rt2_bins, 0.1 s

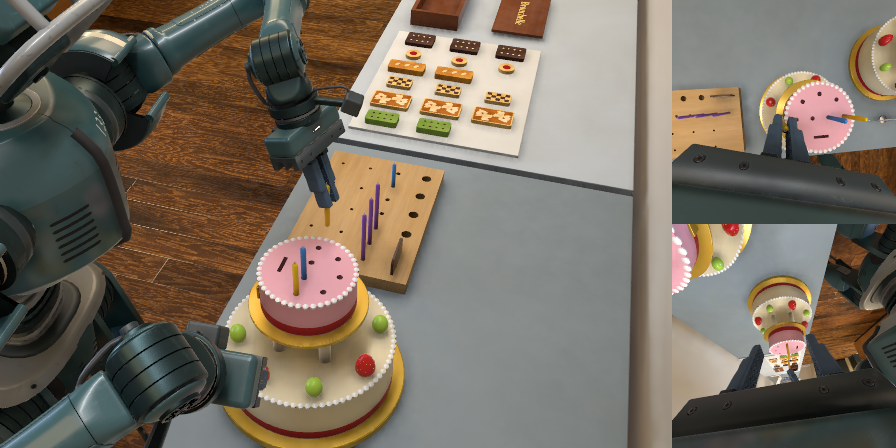R 379 -228 1193, 0 61 -79, -100 0 0, 60. L 411 123 1157, 33 -13 -93, -37 -93 0, 7. Base. Camera 586 -682 1822, -15 74 -66, 98 20 0

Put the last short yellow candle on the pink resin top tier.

0 128 128 128 128 128 128 116 125 113 131 130 128 121 245 128 128 128
